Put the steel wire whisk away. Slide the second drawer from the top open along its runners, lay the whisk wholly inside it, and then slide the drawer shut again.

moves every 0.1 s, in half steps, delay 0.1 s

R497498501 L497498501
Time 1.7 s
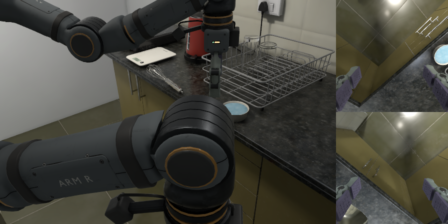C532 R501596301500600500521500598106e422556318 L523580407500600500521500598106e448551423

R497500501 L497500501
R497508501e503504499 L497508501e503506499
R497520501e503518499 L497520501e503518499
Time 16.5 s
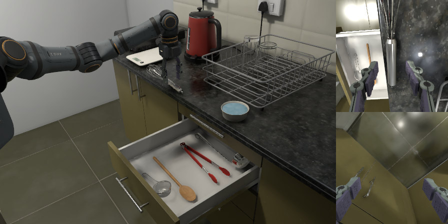C532 R501646302500600500521500598106e423606318 L498626520500600499587500550052e422589496

L496520499
hold
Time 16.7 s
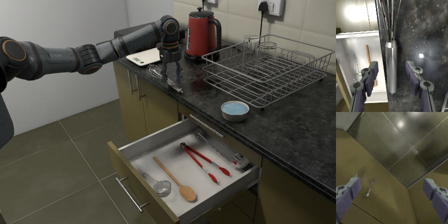C532 R501646302500600500521500598106e423606318 L498630520500600499587500550052e422591496

hold
hold
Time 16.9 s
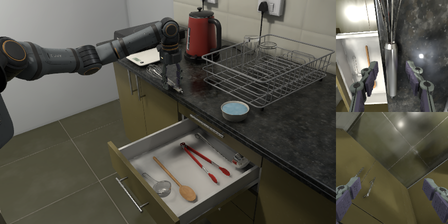C532 R501646301500600500521500598106e423606318 L498632520500600500586500550052e422591496

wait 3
L496496499
hold
hold
L497496498
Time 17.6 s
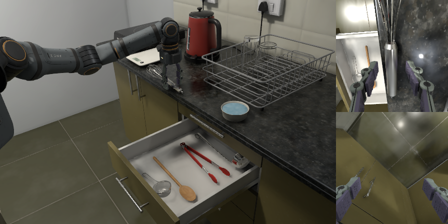C532 R501646301500600500521500598106e423606318 L498632520500600500587500550052e421591496

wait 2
L497496498500500500460
L497496498500500500460
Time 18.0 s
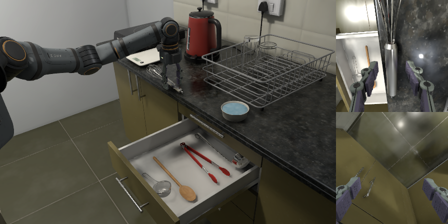C532 R501646301500600500521500598106e423606318 L498631520500600500586500550052e422591496

L497498498500500500460
L497498498500500500460
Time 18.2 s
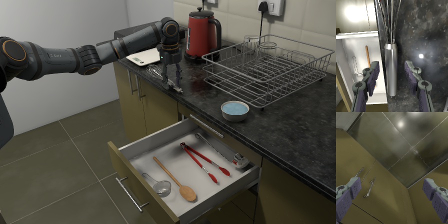C532 R501646301500600500521500598106e423606318 L498631520500600500587500550043e422591496

L497498498500500500469
hold
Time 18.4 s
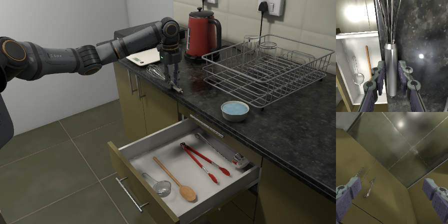C532 R501646301500600500521500598106e423606318 L498631520500600500587500550020e422591496

hold
hold
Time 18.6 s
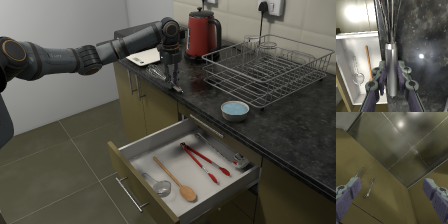C532 R501646301500600500521500598106e423606318 L498631520500600500587501550019e422591496

L494488498
L492472497
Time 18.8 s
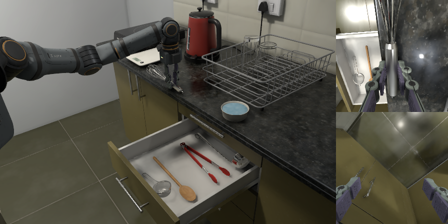C532 R501646301500600500521500598106e423606318 L498631520500600500587501550019e422591496

L491452492504500498500
L494432484507498493500
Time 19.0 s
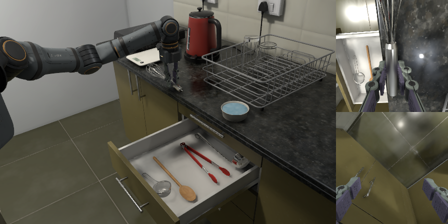C532 R501646302500600500521500598106e423606318 L497629520500600500587500550019e422591496

L495426471509500489500
L496434455510500488500
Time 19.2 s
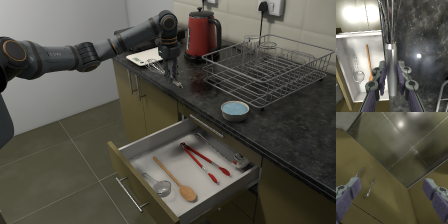C532 R501646302500600500521500598106e423606318 L497623518502600503586497551019e420589498

L495456432509502489500
L492484411507502493500
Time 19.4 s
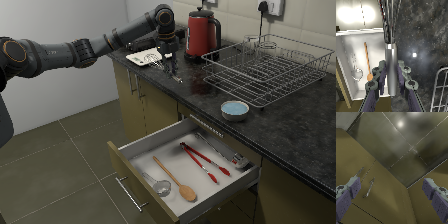C532 R501646301500600500521500598106e423606318 L497617514506600507586491550019e418586500

L490514400505502496500
L489540397503500499500
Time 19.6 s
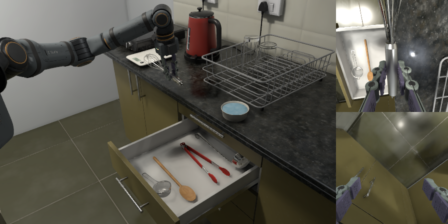C532 R501646301500600500521500598106e423606318 L497616506509599510586488549019e415585502

L491558398499498502500
L493570402
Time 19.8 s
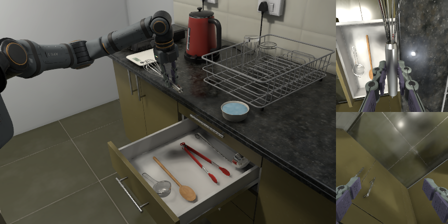C532 R501646301500600500521500598106e423606318 L496620497509599511586487549019e414588501

L496578408496498499500
L500582413497498498500
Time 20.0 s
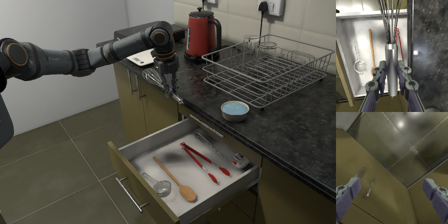C532 R501646301500600500521500598106e423606318 L496627488508599510586488550019e415594498

L504588421498498496500
L511590426498498496500
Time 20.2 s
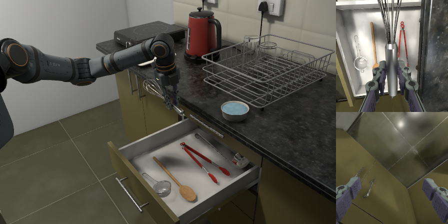C532 R501646302500600500521500598106e423606318 L496635480509599509585488551019e415601494

L516596432498496496500
L520598437499496494500
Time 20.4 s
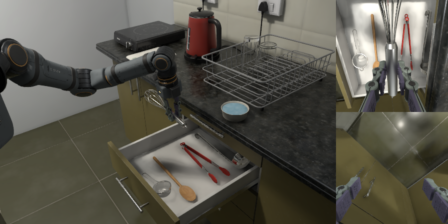C532 R501646301500600500521500598106e423606318 L498644474510599508585488551019e416609488

L527598444
L533598450501498496500
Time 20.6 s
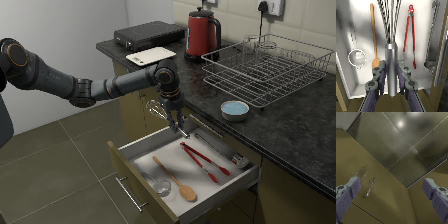C532 R501646301500600500521500598106e423606318 L499651469510599508584487552019e416616480

L538594460501498496500
L537586469
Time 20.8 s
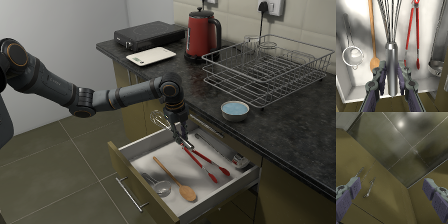C532 R501646301500600500521500598106e423606318 L503663464511599508584487553019e417621472

L529570481502498497500
L518552490
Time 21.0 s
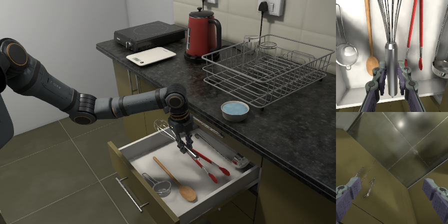C532 R501646301500600500521500598106e423606318 L507671461511599508583486554019e419624466

L509532497
hold
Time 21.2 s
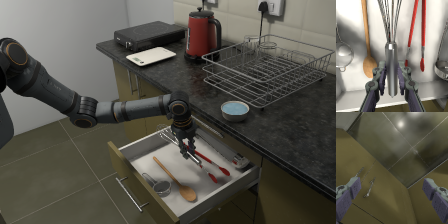C532 R501646301500600500521500598106e423606318 L508675460512599508583486554019e420625462

L500502500
hold
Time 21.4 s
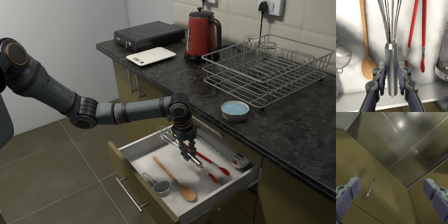C532 R501646301500600500521500598106e423606318 L509677460512599509583485554019e420625461

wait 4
L499496502
hold
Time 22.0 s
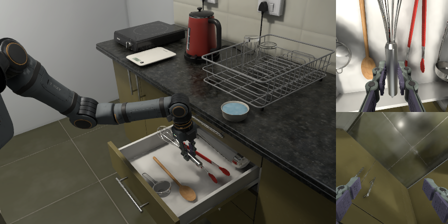C532 R501646301500600500521500598106e423606318 L509677460512599509583485554019e420625461

hold
hold
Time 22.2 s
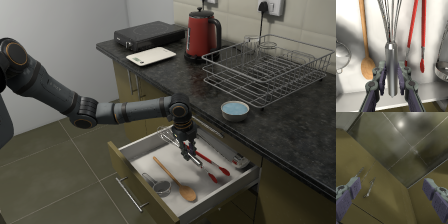C532 R501646301500600500521500598106e423606318 L509677461512599509583485554019e421625461

L502512501
L505528503
L507550504
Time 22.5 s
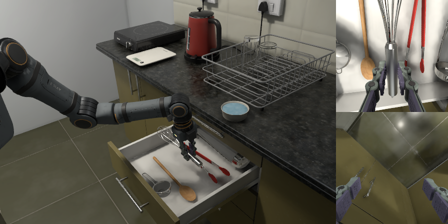C532 R501646301500600500521500598106e423606318 L509678461512599509583485554019e421625461

L507566504499500497500
L504578505
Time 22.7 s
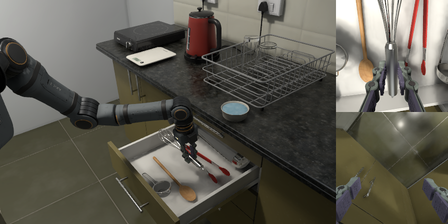C532 R501646301500600500521500598106e423606318 L510682461512599508583485554019e422625460

L503582502
L502570501
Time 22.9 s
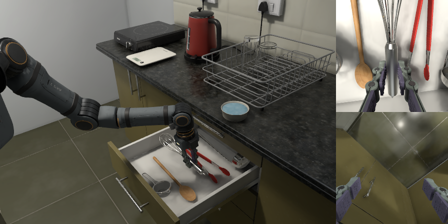C532 R501646301500600500521500598106e423606318 L511689462512599508583485554019e422625458

L500556500
L496540499
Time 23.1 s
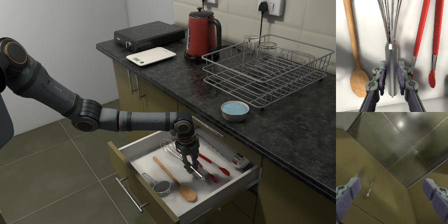C532 R501646301500600500521500598106e422606318 L511697462512599508583485554019e424625456

L496526499
L497514501
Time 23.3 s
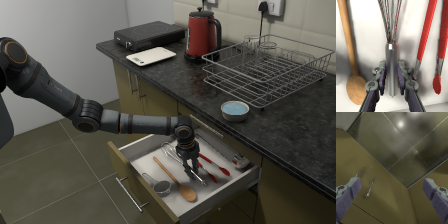C532 R501646301500600500521500598106e422606318 L511701462513599508583485554019e425625455

L498504499
hold
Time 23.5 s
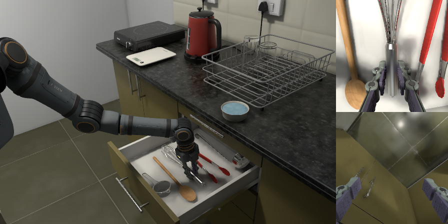C532 R501646301500600500521500598106e423606318 L511703462513599508583485554019e425625454

hold
hold
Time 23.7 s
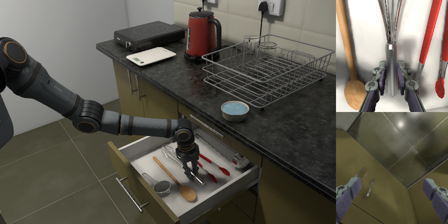C532 R501646301500600500521500598106e423606318 L511703462513599509583484554019e425625454

L498498499500502500516
hold
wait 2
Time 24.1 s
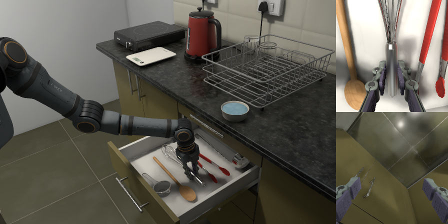C532 R501646301500600500521500598106e423606318 L511703462513599508583485553019e425625454

L497498501
hold
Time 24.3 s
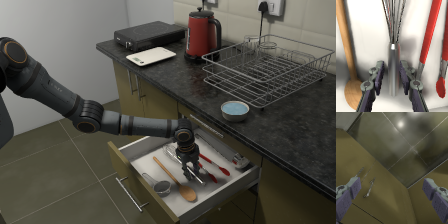C532 R501646301500600500521500598106e423606318 L511703462513599508583485553035e425625454

L497494501
L498478499
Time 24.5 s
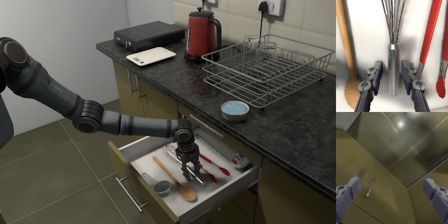C532 R501646301500600500521500598106e423606318 L511704462513599508583485553035e425625454

L497458498501498498500
L490434493501498496500
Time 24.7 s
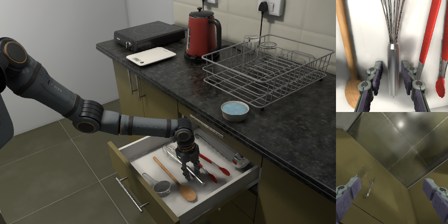C532 R501646301500600500521500598106e423606318 L511703462513599508583485553035e425625454

L481418485501500491500
L463410473504504483500
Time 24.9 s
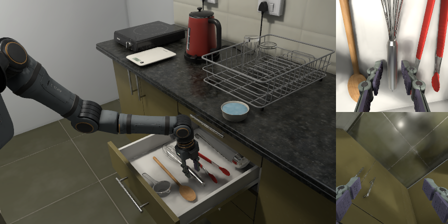C532 R501646301500600500521500598106e423606318 L511697461514599509583483554035e422626456

L443412460507506476500
L424418452508506469500
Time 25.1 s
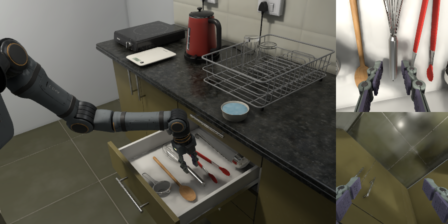C532 R501646301500600500521500598106e423606318 L508689459519598510582479553035e416628459

L412424449509506465500
L404432449507506464500
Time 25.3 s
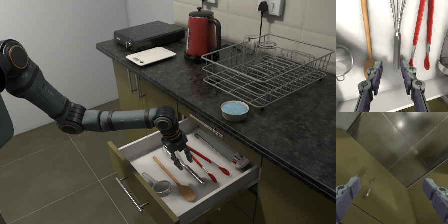C532 R501646301500600500521500598106e423606318 L502682455528595512581470551035e406632463

L399440450505508463500
L393450451503510463500
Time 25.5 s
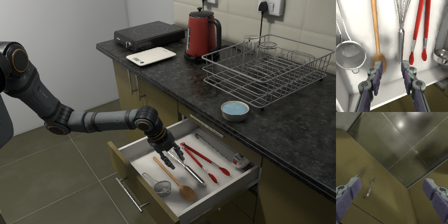C532 R501646301500600500521500598106e423605318 L494675451540591514577459548035e393633466

L387460454500510464500
L381474462497510465500
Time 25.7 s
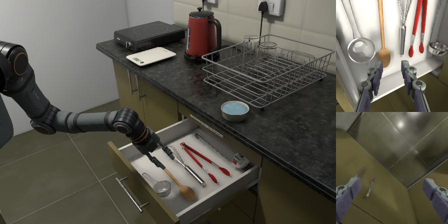C532 R501646301500600500521500598106e423605318 L484670446551585514573449545035e380633468

L378488470496512466500
L378510482495512471500
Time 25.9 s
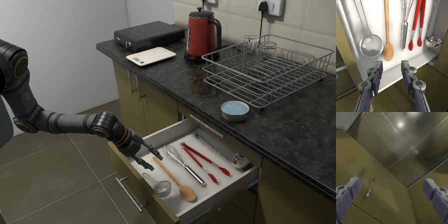C532 R501646301500600500521500598106e423605318 L474668442560579512569441543035e365630469

L381532491496512473500
L391556502499510480500
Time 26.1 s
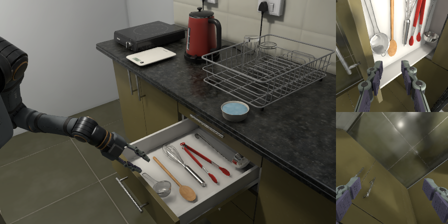C532 R501646301500600500521500598106e423605318 L463668440568573508564435542035e349623469

L398572509503506485500
L411584518511498491500
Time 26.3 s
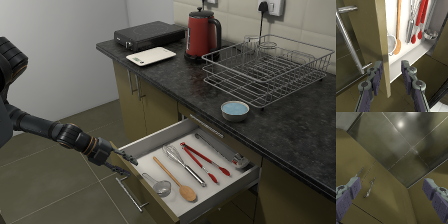C532 R501646301500600500521500598106e423605318 L453672440573568506561431540035e337615467

L424588521518488495500
L446582512523480498500
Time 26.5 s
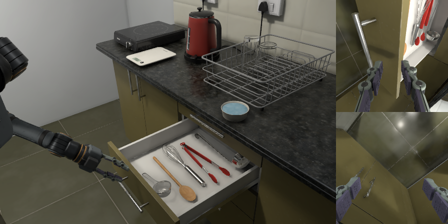C532 R501646301500600500521500598106e423605318 L444680442576565507558428538035e330611461

L472572503521478502500
L506560502515484503500
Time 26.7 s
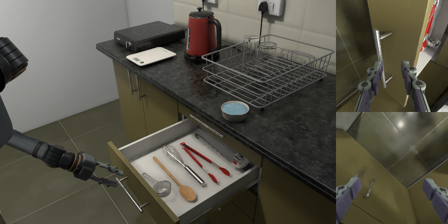C532 R501646301500600500521500598106e423605318 L439688444576563516555425536035e327611450

L531550508
L537538513503496502500
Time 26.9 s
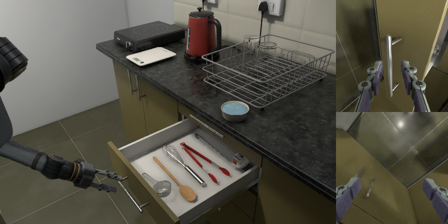C532 R501646301500600500521500598106e423605318 L438694443574563524553423535035e328615442

L530528513502498501500
L516516508
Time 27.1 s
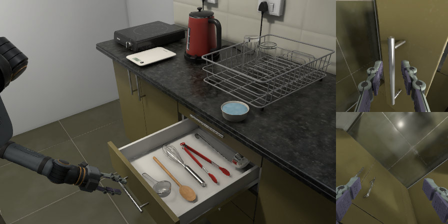C532 R501646301500600500521500598106e423605318 L442698445574563526553423535035e332619443

hold
hold
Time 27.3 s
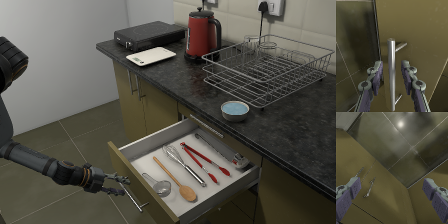C532 R501646301500600500521500598106e423605318 L444700446573563526553423535035e335621444

hold
hold
hold
